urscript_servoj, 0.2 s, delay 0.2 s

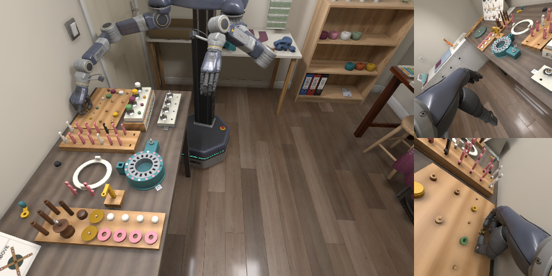R joints 55 78 -94 53 83 -42 -5, 642 -439 863, 0 -4 -100, 100 5 0, 13, tips 17 27 106, 17 67 108, 7 43 74, -10 40 66, -22 39 59. L joints 41 82 -56 94 56 -97 38, 560 203 1097, 0 0 -100, -100 0 0, 96, tips 15 12 123, 21 -106 124, 4 -106 125, -13 -107 122, -28 -104 102. Torso joints 566. Base. Camera 1361 421 1629, -67 -18 -72, -27 96 1
servoj([0.9678, 1.3564, -1.6401, 0.9264, 1.4490, -0.7365, -0.0871]) # right
rq_move(221) # right
set_thumb([0.017, 0.027, 0.106]) # right
set_index([0.017, 0.067, 0.108]) # right
set_middle([0.007, 0.043, 0.074]) # right
set_ring([-0.010, 0.040, 0.066]) # right
set_little([-0.022, 0.039, 0.059]) # right
servoj([0.7116, 1.4343, -0.9727, 1.6327, 0.9784, -1.6907, 0.6681]) # left
rq_move(0) # left
set_thumb([0.015, 0.012, 0.123]) # left
set_index([0.021, -0.106, 0.124]) # left
set_middle([0.004, -0.106, 0.125]) # left
set_ring([-0.013, -0.107, 0.122]) # left
set_little([-0.028, -0.104, 0.102]) # left
set_torso([0.566])
set_base([0.000, 0.000, 0.0000])

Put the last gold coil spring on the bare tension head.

servoj([0.9698, 1.3432, -1.6119, 0.8971, 1.5048, -0.7473, -0.1378]) # right
rq_move(220) # right
set_thumb([0.017, 0.026, 0.106]) # right
set_index([0.018, 0.067, 0.107]) # right
set_little([-0.021, 0.039, 0.060]) # right
servoj([0.7122, 1.4328, -0.9741, 1.6337, 0.9773, -1.6897, 0.6684]) # left
set_base([0.000, 0.000, -0.0003])
